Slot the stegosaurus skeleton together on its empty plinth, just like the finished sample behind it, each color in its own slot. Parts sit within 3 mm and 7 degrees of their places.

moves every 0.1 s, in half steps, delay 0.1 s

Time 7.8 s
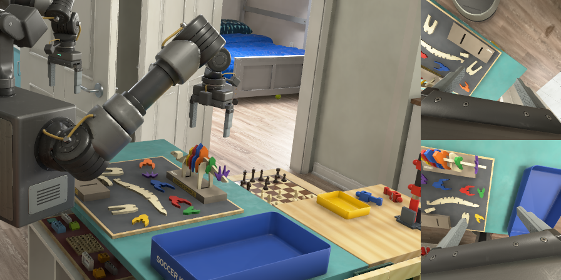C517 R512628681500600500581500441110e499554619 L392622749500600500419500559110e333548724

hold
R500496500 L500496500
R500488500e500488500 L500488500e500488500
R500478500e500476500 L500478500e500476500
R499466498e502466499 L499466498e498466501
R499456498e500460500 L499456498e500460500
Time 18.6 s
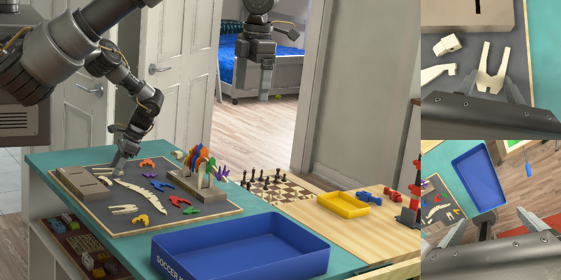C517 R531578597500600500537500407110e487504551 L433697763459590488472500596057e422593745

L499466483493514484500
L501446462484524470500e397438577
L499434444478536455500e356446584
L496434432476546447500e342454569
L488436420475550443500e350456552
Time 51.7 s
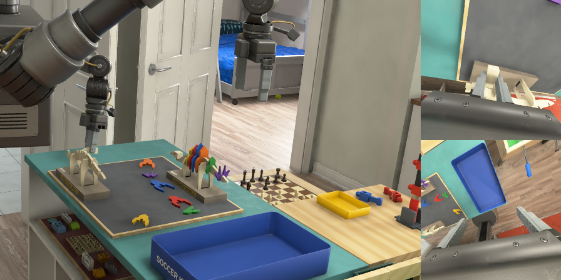C517 R531578597500600500537500407110e487504551 L411676756493596473552481417021e363584766

L464486507490580492500e509472505
L465488505490580492500e509474505
L469490503491578491500e506476504
L470490502491578489500e503474503
L470492502491578489500
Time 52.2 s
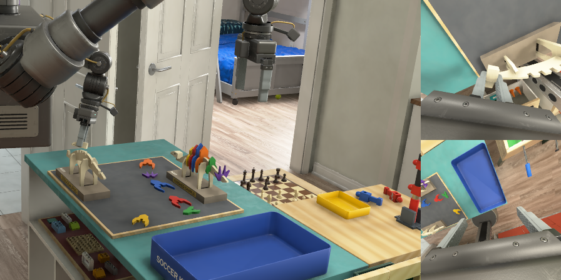C517 R531578597500600500537500407110e487504551 L403673758482595474484471406021e364577767

L470494501491580489500
L471500500493580490500
L474502501493576490500
L478510501493564490500
L483516501495548494500
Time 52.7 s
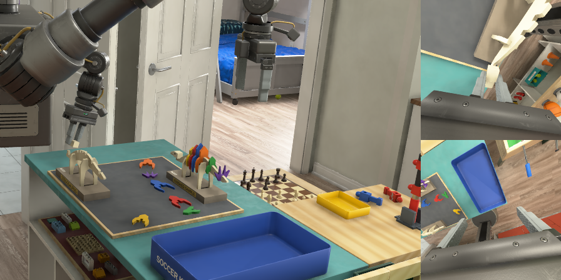C517 R531578597500600500537500407110e487504551 L396673758476595482427470439021e362575767

L491514500498528496500
L497510499
L500504500499502498500
hold
hold
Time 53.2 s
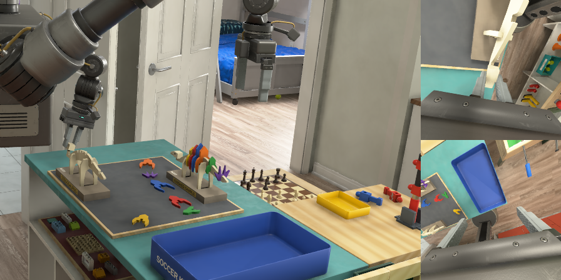C517 R531578597500600500537500407110e487504551 L394676758475596484419471449021e361576767

hold
L499502498
L497506499
L495506498
L494502496
L494500496
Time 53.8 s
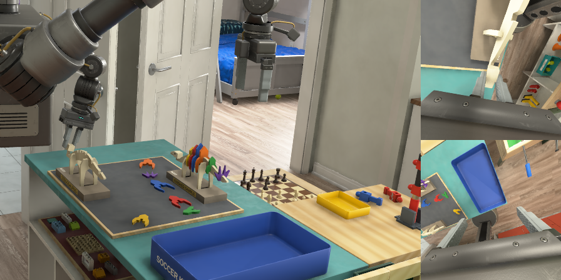C517 R531578597500600500537500407110e487504551 L394677758476596484419471449021e361576767

L497500497502500499500
L497502497508500490500
L497502497514500478500
L497502499516500473500
L497500499516500473500
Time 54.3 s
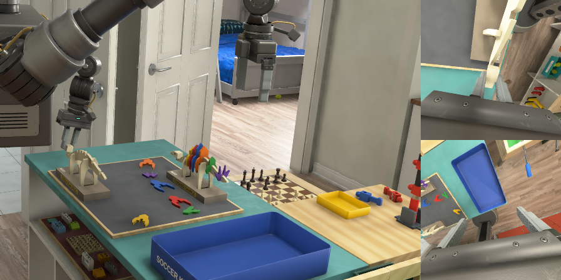C517 R531578597500600500537500407110e487504551 L393677757485598491417482447021e352574766

L500502500514500478500
L503502501510500484500
L504502500507500490500
hold
L500500500
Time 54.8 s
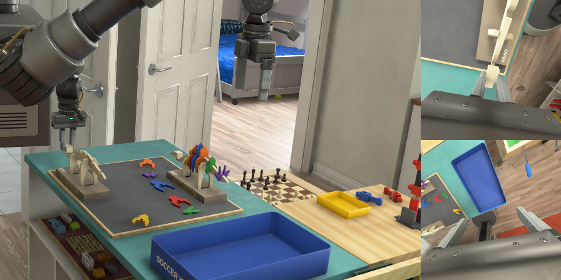C517 R531578597500600500537500407110e487504551 L393677757500600501415500447021e344573764

hold
hold
hold
L500504500
L500510500497500499500
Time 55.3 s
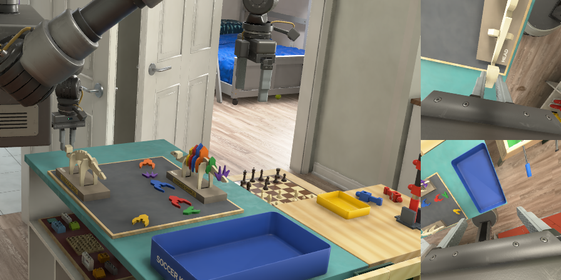C517 R531578597500600500537500407110e487504551 L393678758500600501415500447021e344573764

L500510500
L500508500498498501515
L500504500
hold
hold
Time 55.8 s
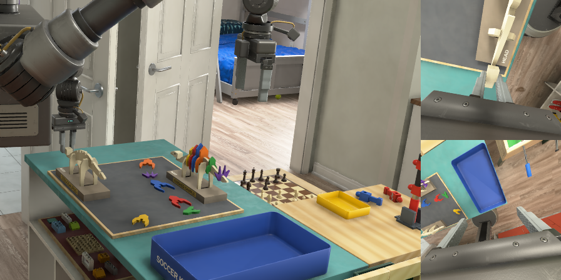C517 R531578597500600500537500407110e487504551 L393680758499600499416499446036e345573764

hold
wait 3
L500492500
L503480497
L519456485500494500500
L539438469498486501500
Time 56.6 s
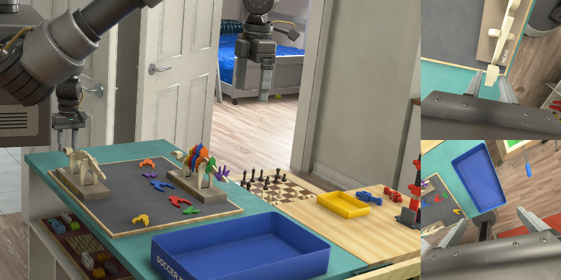C517 R531578597500600500537500407110e487504551 L394677757500600499416499445036e344572764

L570436451499476498500
L594448436498466496500
L612472428500460489500e594508515
L617494430501456482500e601508510
L619512433500452476500e597518502
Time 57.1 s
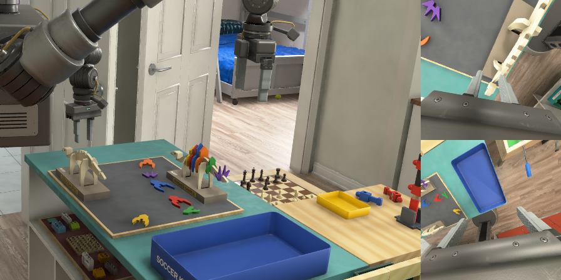C517 R531578597500600500537500407110e487504551 L415665743506600499434503425036e363574767

L619524438500448471500
L615534439499448470500
L617540439500448467500
L615542439501448464500
L613542440502446466500
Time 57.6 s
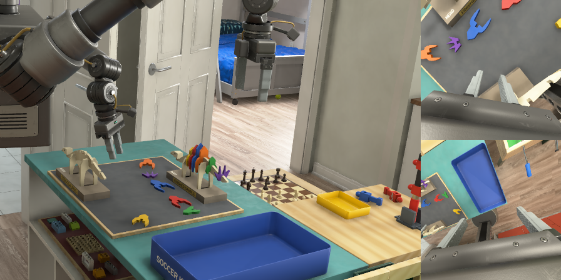C517 R531578597500600500537500407110e487504551 L445672727529595508475516404036e389585763

L611540439500446467500
L609536436501446469500
L608534432499446470500
L609530429499448470500
L607526430498448472500e613560381
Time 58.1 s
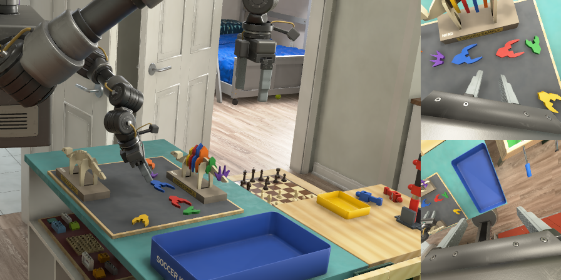C517 R531578597500600500537500407110e487504551 L474682711546585526526515405036e419602744

L604522429497448473500e603552373
L596520431496452476500e583550373
L582522439497458479500
L558522459497470484500
L537520475498480490500
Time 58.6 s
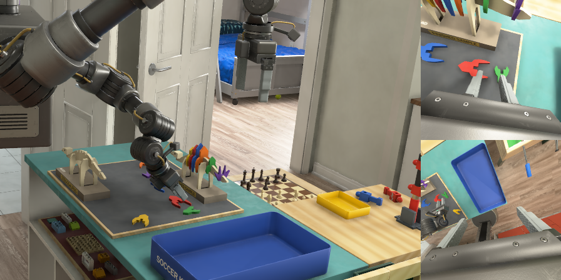C517 R531578596500600500537500407110e487504551 L499687693549575544564503423036e439613715

L515516493500490496500
L505512498
hold
hold
hold
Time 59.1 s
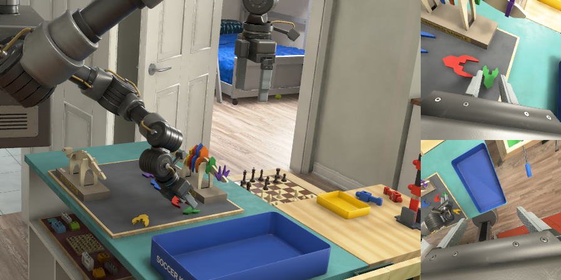C517 R531578597500600500537500407110e487504551 L502690691549574546569500427036e440614711

hold
hold
L499500503
hold
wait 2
L500516500
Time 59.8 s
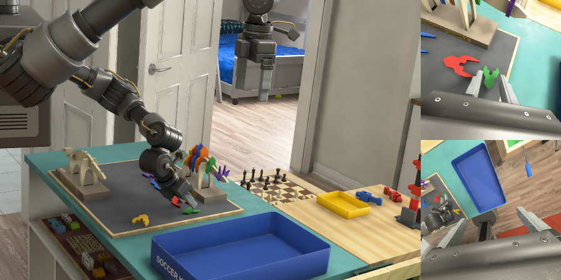C517 R531578597500600500537500407110e487504551 L502690691549574546569500427036e440614712

L502530499497498499500
L501532497
L500522500
L498512501
hold
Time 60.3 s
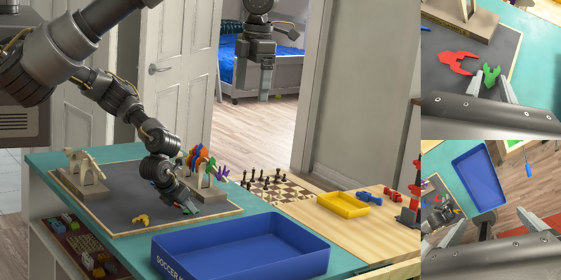C517 R531578597500600500537500407110e487504551 L502696691549574546569499428036e440615711

L500500500
L500500500500500500475
hold
hold
hold
hold
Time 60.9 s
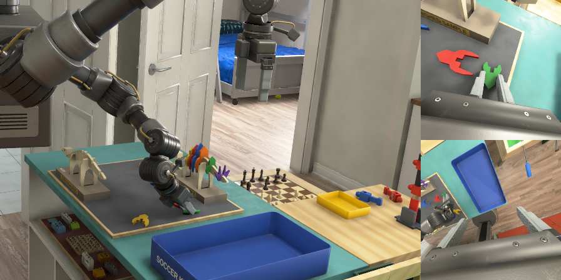C517 R531578597500600500537500407110e487504551 L502696691549574546569499428022e440615711

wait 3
L497492499
L492484501496498500500
L471472509481492497500
L448462517464486494500
L424456526448478493500
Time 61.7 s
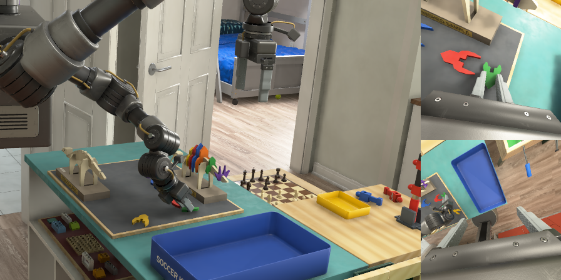C517 R531578596500600500537500407110e487504551 L498692692548577541572492431022e434615720

L410456529437470491500e396492619
L401452529433466493500e382482619
L401446525434466495500
L402442520436468498500
L402436520435466501500
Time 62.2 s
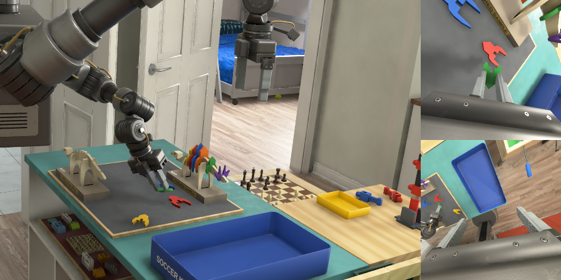C517 R531578597500600500537500407110e487504551 L475680699547588508584458466022e405611748

L399434524434468505500
L398438526435468512500
L397444529437470515500
L397448529436470518500
L395458530435470521500
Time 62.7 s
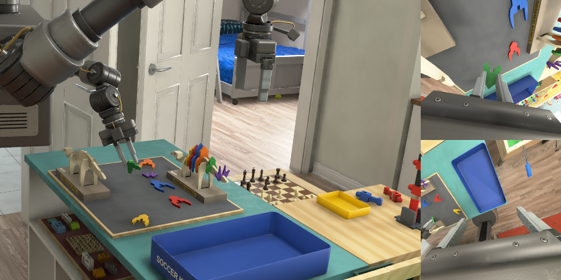C517 R531578597500600500537500407110e487504551 L449665706542586472591461516022e367595763

L398468526435470521500
L405482523439470521500
L418496517445474518500
L443510510460482514500
L468518506477488508500
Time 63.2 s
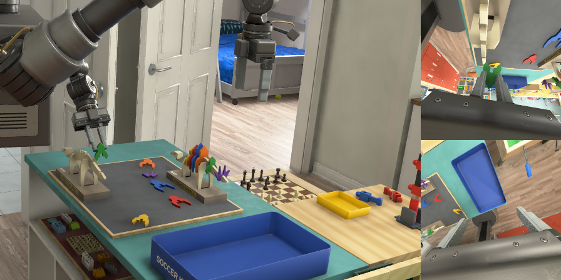C517 R531578597500600500537500407110e487504551 L425659711539570441586495551022e344579764

L487518501491494504500
L496512500
hold
hold
hold
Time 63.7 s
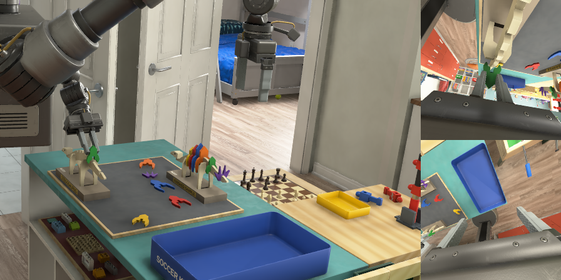C517 R531578597500600500537500407110e487504551 L423662712540567438584500554022e343579763

L502502499
L502506499
L502508499
L500510500
L500512500
L500512500
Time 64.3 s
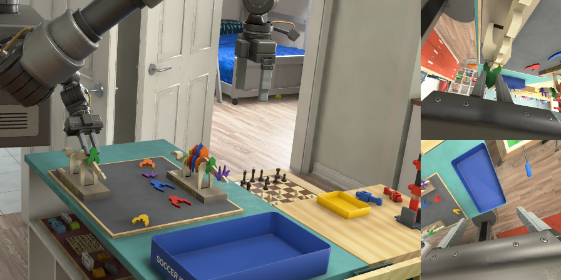C517 R531578597500600500537500407110e487504551 L423664712540567438584500554022e344581763

L499512498
L499512498
L500510500
L500506500
hold
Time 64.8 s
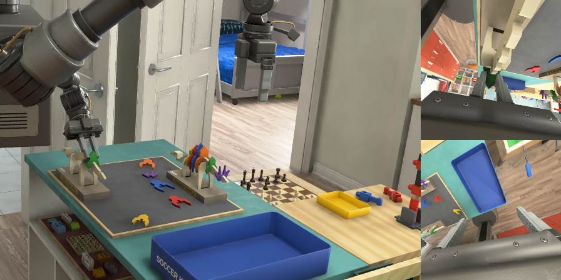C517 R531578597500600500537500407110e487504551 L423667712540567438584500554022e344583763

hold
hold
L500504500
L500508500497500499515
hold
hold
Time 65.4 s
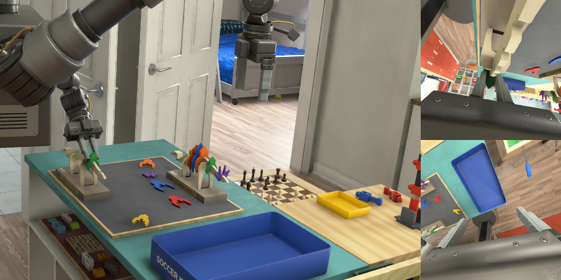C517 R531578597500600500537500407110e487504551 L423668711540566437584501554024e345583763

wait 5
L502500499
hold
hold
hold
L499492503
L495486509502502504500
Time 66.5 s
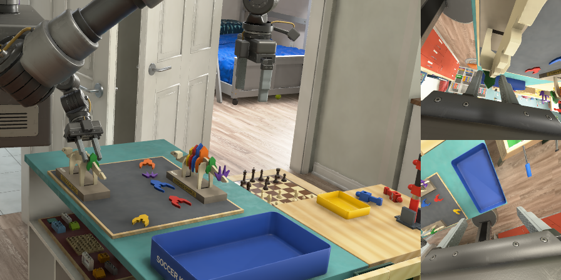C517 R531578597500600500537500407110e487504551 L423668711540566437584501554037e345583763

L484472533504508514500
L473464562508512523533
L464466595514512527500
L455478615516510526500
L450490619515504515500
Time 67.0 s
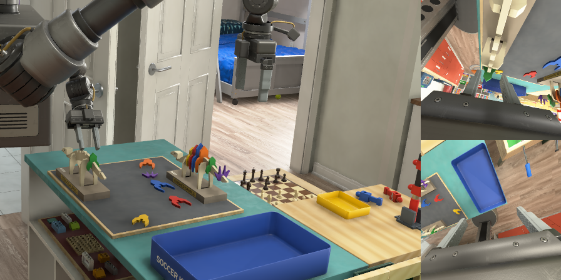C517 R531578597500600500537500407110e487504551 L417661726525576440587510549056e344577764

L452500612514496502500
L462504585512494497500
L474502554509494496500
L490502526
L498500510
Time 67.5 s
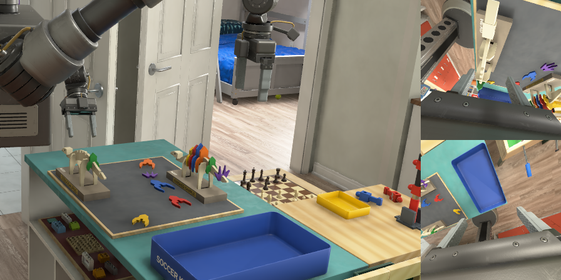C517 R531578597500600500537500407110e487504551 L407661748525582448585506552070e340571763

hold
L500500500
hold
hold
B500500499
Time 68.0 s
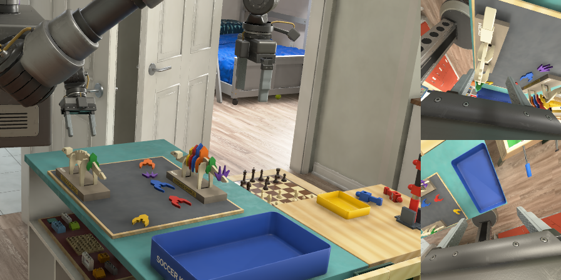C517 R531578597500600500537500407110e487504551 L408661749525582449585506552070e340571763

B500500492
B500500477
R501500497 B500500460
R501502493 L505498496 B500500446
B500500438
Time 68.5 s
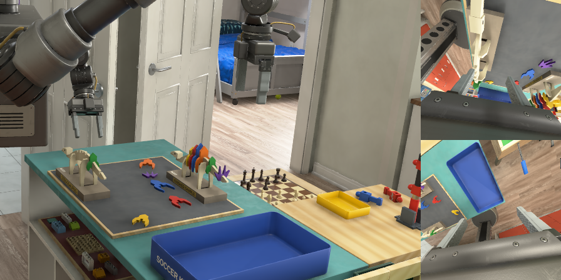C517 R529578584500600500529500404110e480504539 L419662746521582447589506545070e357571766

B500500432
R499498498 B500500431
B500500434
R498498501 B500500441
B500500453
